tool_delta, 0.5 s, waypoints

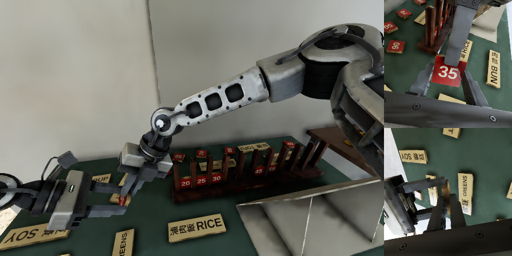R -158 325 238, -52 83 -21, 77 56 31, 9. L -181 346 227, 77 56 31, 38 0 -92, 49. Base. Camera 499, 0 51 86, 100 0 0

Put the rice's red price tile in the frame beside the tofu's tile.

R500507498500500500491 L500500492500500500517 B500500500
